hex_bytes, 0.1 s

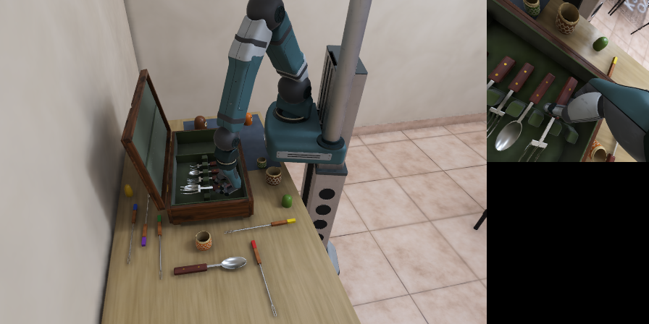R -87 767 782, -62 78 1, 78 62 -6, 0, tips 52 36 121, 20 45 118, 5 40 64. Base. Camera 842, 0 63 78, 100 0 0

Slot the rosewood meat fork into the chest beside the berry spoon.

80685085B800800800FFF800800800800800800800800800800800800
